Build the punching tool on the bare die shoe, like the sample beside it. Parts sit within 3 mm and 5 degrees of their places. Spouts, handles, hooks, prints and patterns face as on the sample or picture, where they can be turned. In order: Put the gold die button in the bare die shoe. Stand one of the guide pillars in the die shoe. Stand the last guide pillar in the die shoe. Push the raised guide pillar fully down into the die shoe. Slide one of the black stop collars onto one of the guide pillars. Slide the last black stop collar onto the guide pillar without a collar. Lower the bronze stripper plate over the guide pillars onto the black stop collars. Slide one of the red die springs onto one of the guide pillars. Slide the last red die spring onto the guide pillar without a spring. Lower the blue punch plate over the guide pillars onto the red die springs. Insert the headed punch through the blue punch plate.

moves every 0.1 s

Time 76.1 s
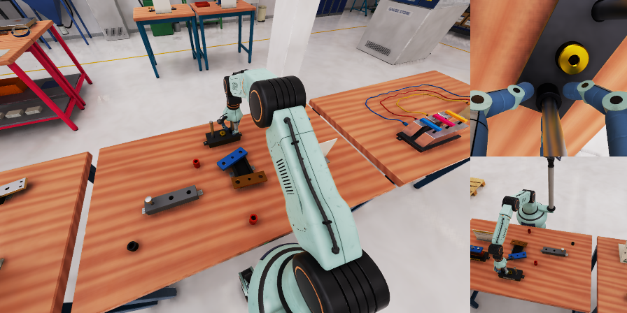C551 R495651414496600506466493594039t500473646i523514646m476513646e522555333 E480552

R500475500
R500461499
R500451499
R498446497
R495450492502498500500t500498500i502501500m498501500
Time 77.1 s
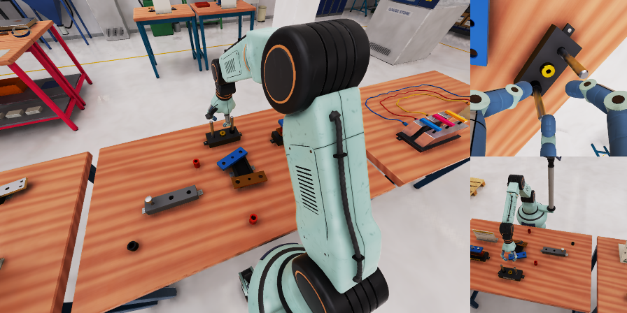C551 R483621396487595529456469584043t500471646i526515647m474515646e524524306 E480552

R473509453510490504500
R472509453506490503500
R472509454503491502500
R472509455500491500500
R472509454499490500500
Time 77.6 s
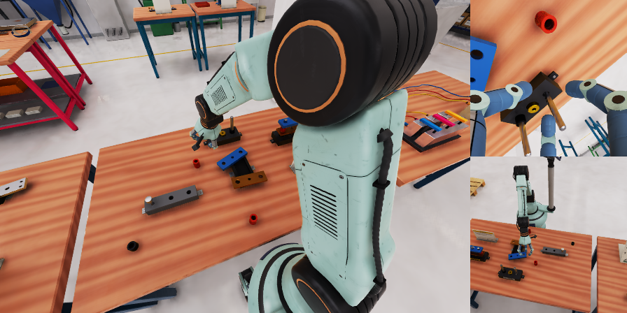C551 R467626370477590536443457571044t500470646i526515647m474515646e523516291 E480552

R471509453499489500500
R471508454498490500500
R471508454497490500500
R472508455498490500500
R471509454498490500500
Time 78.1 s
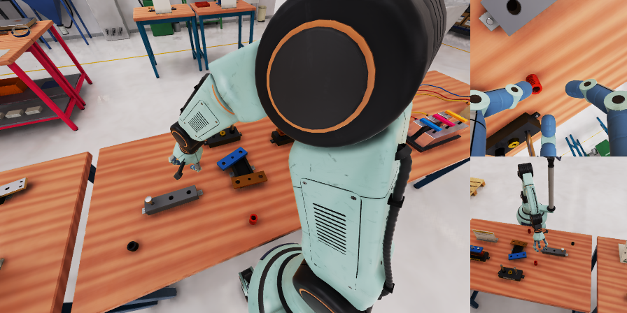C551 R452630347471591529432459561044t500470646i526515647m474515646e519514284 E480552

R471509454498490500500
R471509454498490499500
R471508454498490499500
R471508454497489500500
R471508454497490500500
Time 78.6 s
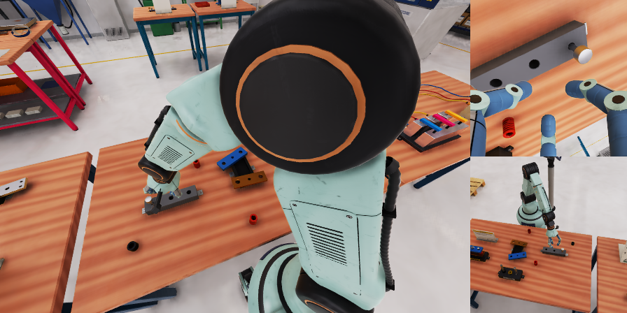C551 R436634321468592521421462548044t500470646i526515647m474515646e511515279 E480552

R471509455498490499500
R471510454498490499500
R472513456498490499500
R472515456498490499500
R474515458498491499500
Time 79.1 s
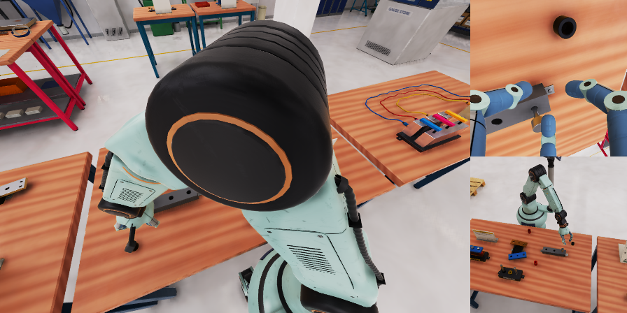C551 R419641294467594511412465531044t500470646i526515647m474515646e500520273 E480552

R476515461499491499500
R481512470499493499500
R487509479499496500500
R494505490499498500500
R498501497
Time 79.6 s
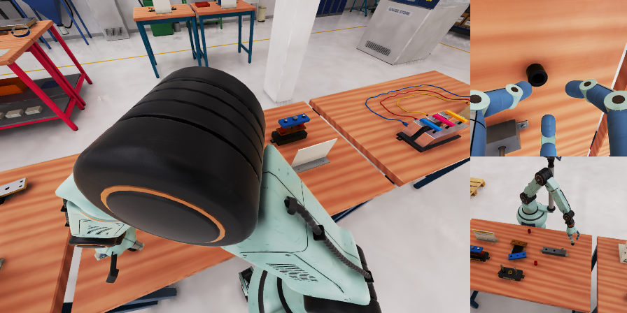C551 R410647279468594507408467522044t500470646i526515647m474515646e491525269 E480552

hold
hold
hold
R501507500500500499500
R501515500499500497500
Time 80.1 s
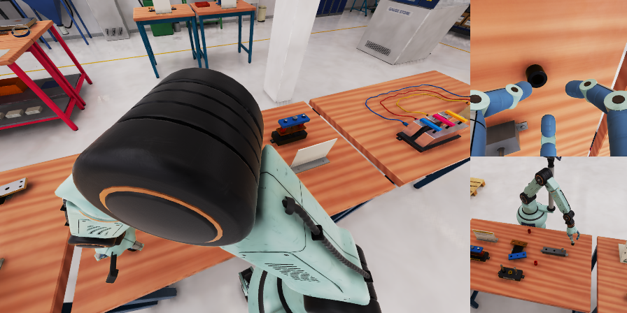C551 R410647279468595506408467522044t500470646i526515647m474515646e490525270 E480552

R501521500499500495500
R501523500499500494500
R501520500499500495500
R501514500t500505501i495497500m505498500
R500507500500500499500t500511501i489494500m510494500
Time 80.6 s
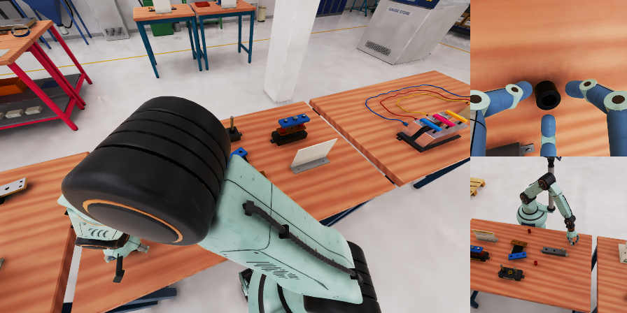C551 R411659279476597504406476523042t500471646i525514647m475514646e483531271 E480552

Rt500511500m510494500
Rt500503499i496498499m503498499
R500500500t500507496i491494495m509495495
Rt500513494i483490491m517491491
Rt500516493i480489489m520489489
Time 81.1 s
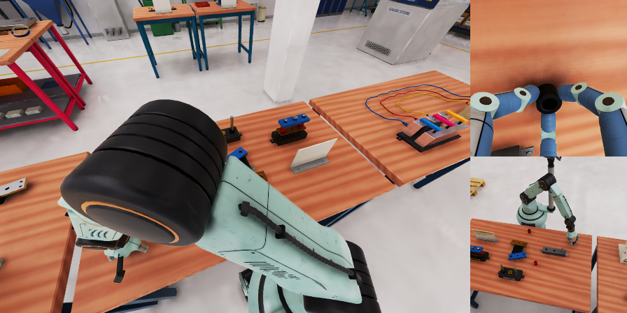C551 R411659279477597504406476523024t500480646i518509646m482510646e482532271 E480552

hold
Rm518489490
R500499500
R500497500
R500493500
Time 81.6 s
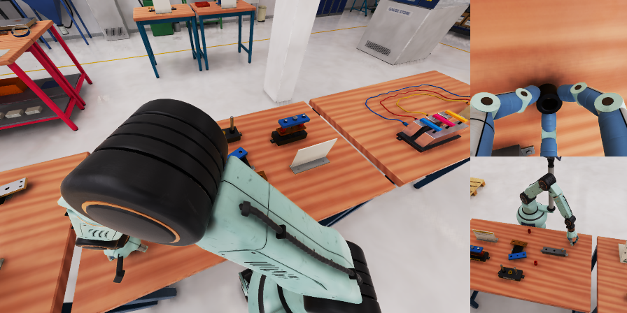C551 R411659279477597504406476523023t500481646i517509646m483510645e483532271 E480552

R500488499
R501483499
R501478500
R500479500
R499483500
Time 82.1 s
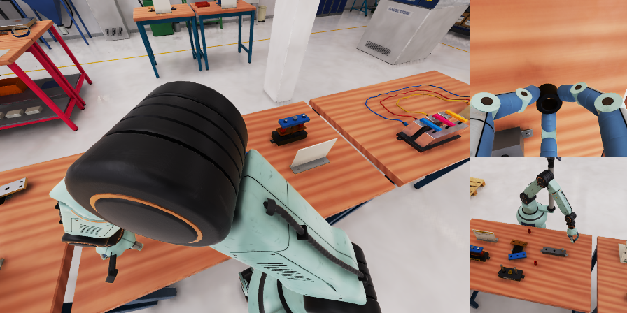C551 R411649279477597505406476523023t500481646i517509646m483510645e488527270 E480552

R500490500
hold
hold
hold
R505496511501502502500i480491489m517488490
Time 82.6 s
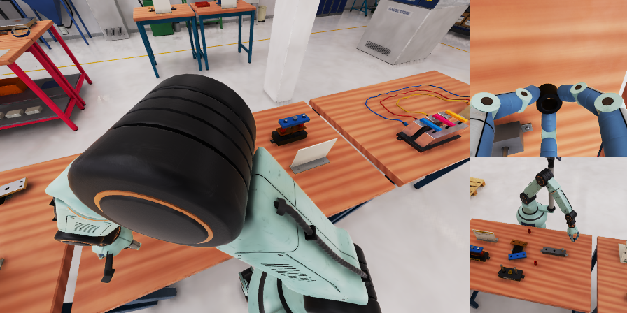C551 R411647279477597505406476523023t500481646i517509646m483510645e489526270 E480552

R511491523501505505500
R517486534502508507500
R521484542502510508500
R522483545502510507500
R522484546502510504500
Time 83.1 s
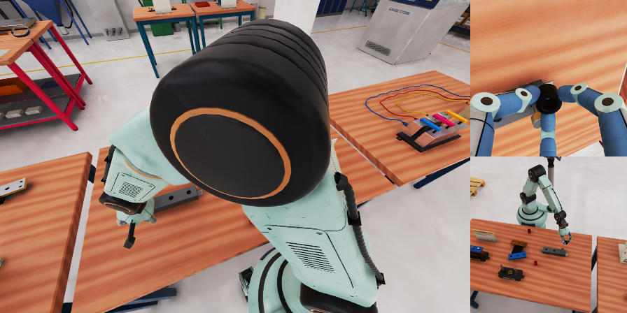C551 R421639301466593513415464537023t500481646i517510646m483509645e501519275 E480552

R521486547502511503500
R522488548502512502500
R522489548502511501500
R522490548502511501500
R522491548501511502500
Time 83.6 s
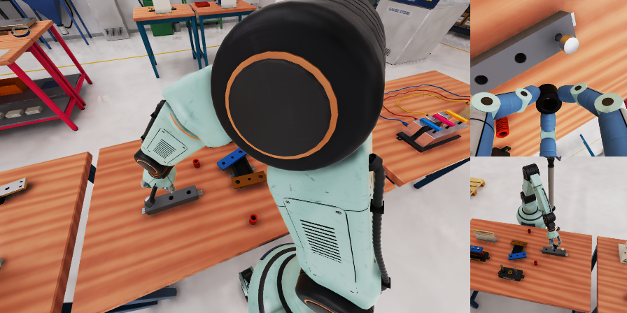C551 R433633327466591522425459553023t500481646i517510646m482509645e511516281 E480552

R523491550501511501500
R523491550502512501500
R522491548501512500500
R523491549501511500500
R523491549501511500500
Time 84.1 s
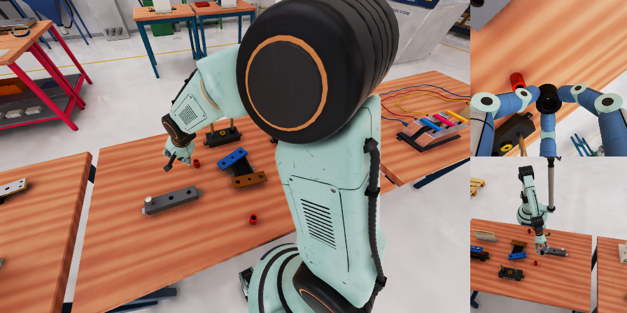C551 R445628352470591529438458566023t500481646i517510646m482509645e515517288 E480552

R522491548501511501500
R522491549500511501500
R522490550499511499500
R522491549497511498500i482490490
R522490550494512496500
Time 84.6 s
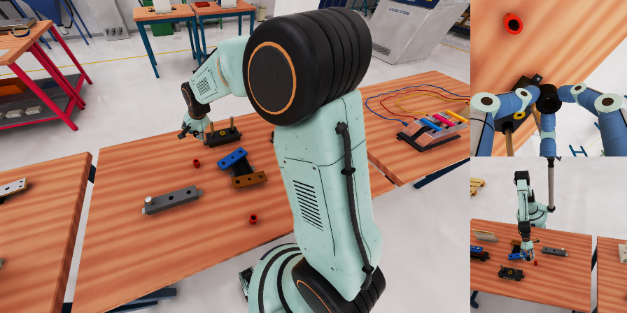C551 R458623380477592532453460578023t500481646i517510646m482509645e517521298 E480552

R521490549490511494500
R519491547488510494500
R518493543489509494500
R514494533491507495500
R508495522494505497500
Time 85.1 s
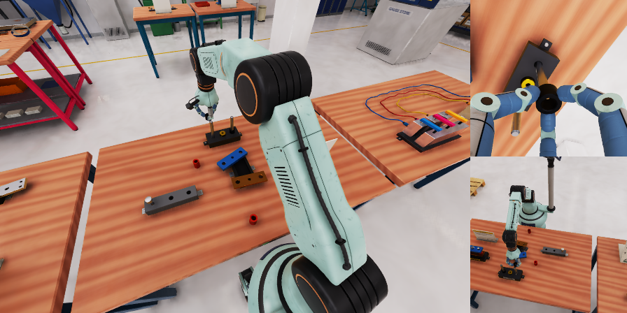C551 R469619404492599514466484592023t500481646i517509646m483509645e514538317 E480552

R504497511497503498500
R501499503
hold
hold
R501508500500500499500
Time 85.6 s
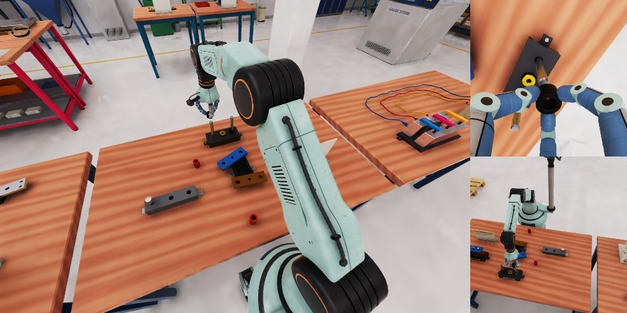C551 R470619406494599513467486593023t500481646i517509646m483509645e513542321 E480552

R501516500499500498500
R500517500
R500514500
R500516500
R500520500
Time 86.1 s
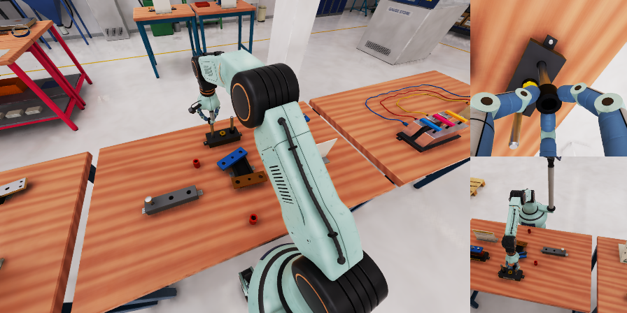C551 R470627406495599512467487593023t500481646i517509646m483509645e512545323 E480552

R500528500
R500533500
R501535500
R501535499
R500530499
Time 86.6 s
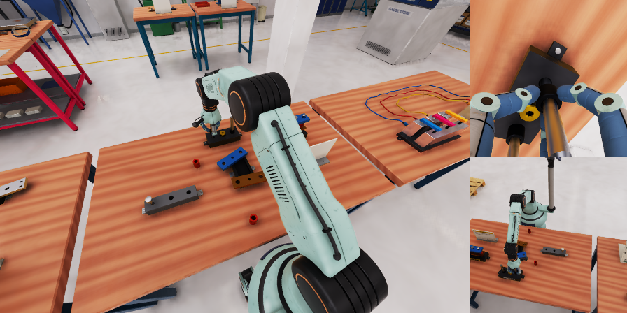C551 R470645405495599512467487593023t500481646i517509646m483509645e511550326 E480552

R500523500t500511495i486493493m514492493
R500511500t500504498i495497498m505497498
Rt500499500i501500500m499500500
Rt500497500i503502500m497501500
Rt500495500i504503500m496502500
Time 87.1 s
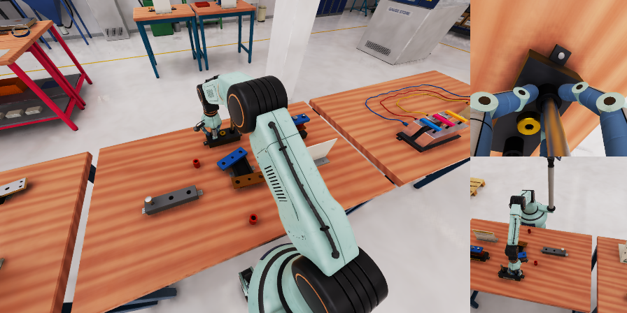C551 R470651405495599512467487593028t500478646i519511646m480510646e510553327 E480552

Rt500493500i506504500m494504500
Rm496503500
R500498500m498502501
R500488500m499501501
R500476500
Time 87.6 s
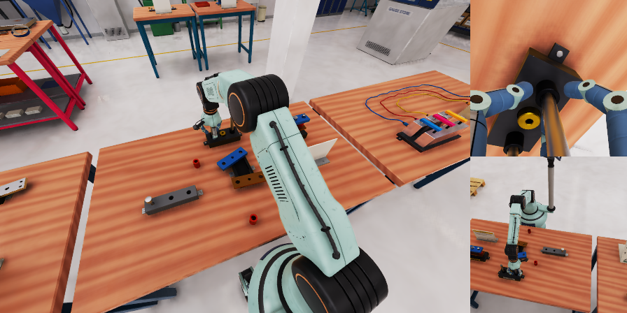C551 R470649405495599512467487593040t500472646i525514646m476514647e510552326 E480552

R500464499
R500454499
R501449499
R503452495501500501500t500493501i506503501m494504500
R513469483506501503500t500482501i516509501m484510500
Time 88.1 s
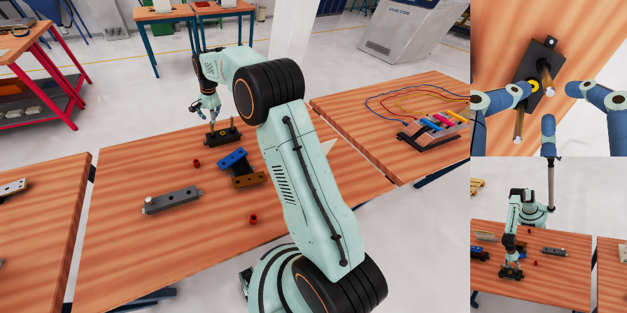C551 R471625404494599513467486593043t500470646i526515646m474515647e513542320 E480552

R523489469511501505500t500471500i525515500m475515500
R529504461513501507500t500466500i530518500m470517500
R531513458513502507500t500476499
R531518458510502505500m487507499
R530519458507502503500
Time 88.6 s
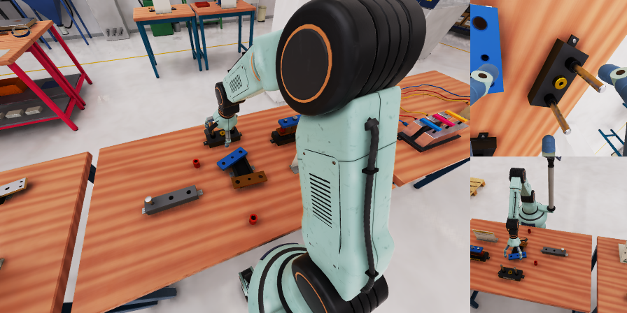C551 R487627383484592536473460588121t500431647i559534647m441534647e526519298 E480552

R530519459502502501500
R530519460497502499500
R530518461494502497500
R529518461492501495500
R528517462490501495500
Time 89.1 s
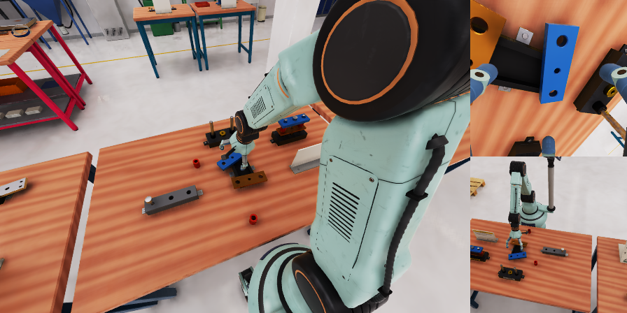C551 R502636363487594532474466590123t500431646i560535647m440535647e533513288 E480552

R525515466489502495500
R520512474491502495500
R514509482493501496500
R507504490
R502501497
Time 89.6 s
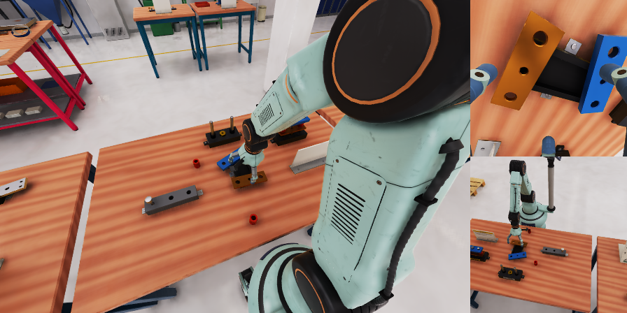C551 R511642350494598519475480595123t500431646i560535647m440535647e534512286 E480552

R500500500499500499500
hold
hold
R500507500
R499515500
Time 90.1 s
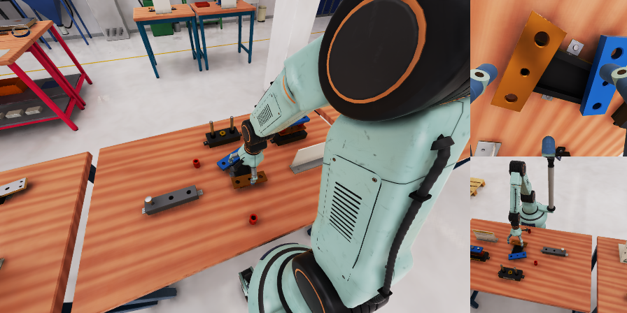C551 R511644350495598518475481595123t500431646i560535647m440535647e534512288 E480552

R499520501
R499521501
R500518500
R500513500t500509500i497498500m504498500
R500507500
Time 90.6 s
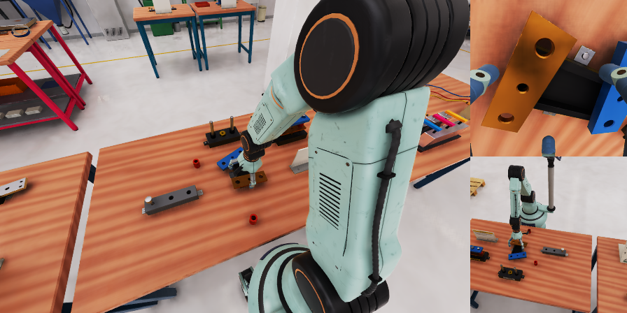C551 R511653350495598518475481595117t500435647i559534647m442534647e531516296 E480552

R500503500t500507500i497498500m504498500
Rt500496500i497498500m504498500
Ri492495500m509495500
Ri490494500m510494500
R500500500499500500500i490495500m510494500
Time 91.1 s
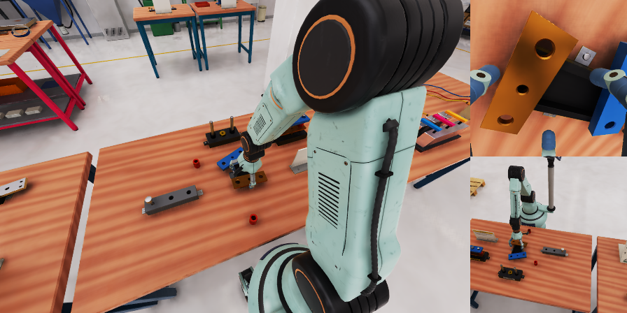C551 R511653350495598518475481595104t500433647i549528647m452528647e530517296 E480552

Ri490494500m510494500
R500501500i490494500m510494500
R500501501499500499500i490494500m510494500
R500501501498500499500i490494500m510494500
R500502501497500499500i489494500m511494500
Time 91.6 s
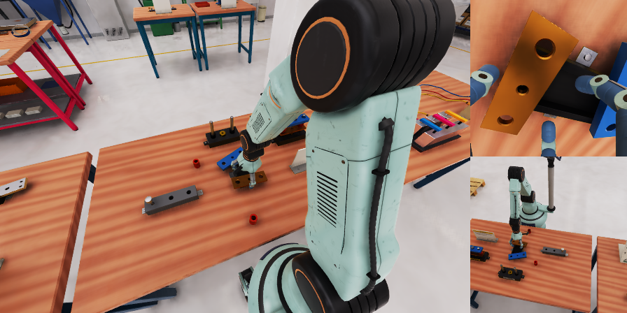C551 R511654350496599515474484595082t500433646i535520647m466519647e530517297 E480552

R500502501497500499500i489494500m511494500
R500501501497500500500i489494500m511494500
R500501500497500500500i489493500m511494500
R499502500497500499500t500505500i494497499m505497499
R499502501497500499500t500519500i491495496m508495496
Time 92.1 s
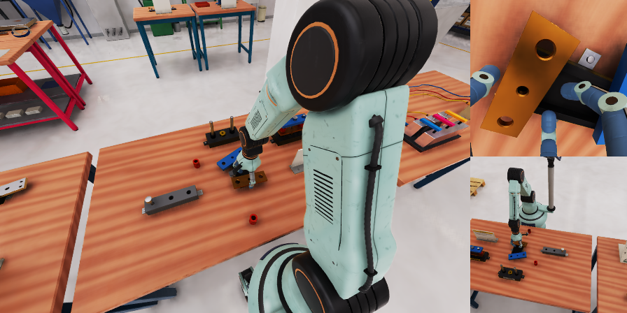C551 R511655350497599510474490596060t500434646i521512647m480512647e529519299 E480552

R500503501496500499500t500512500i495497500m504497500
R500503501494500499500t500505500i497498501m502498501
R499503502494500498500t500499500i499499502m501499502
R499503502496500498500i496498500m504498500
R500502501498500499500i495497500m505498500
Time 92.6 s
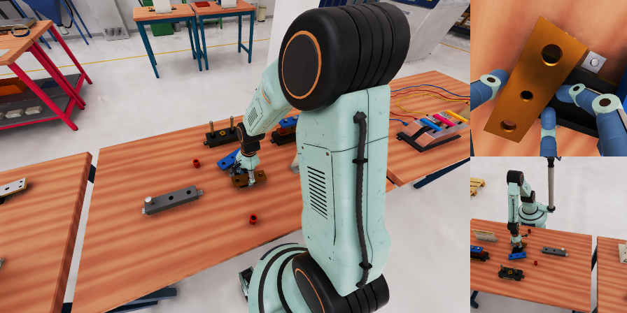C551 R511656350500600501474499597047t500443647i516509647m484509647e528521303 E480552

R500500500499500500500i495497500m505498500
Ri495497500m504498500
Ri495497500m504497500
Ri495496499m505497500
Ri494496499m500499500
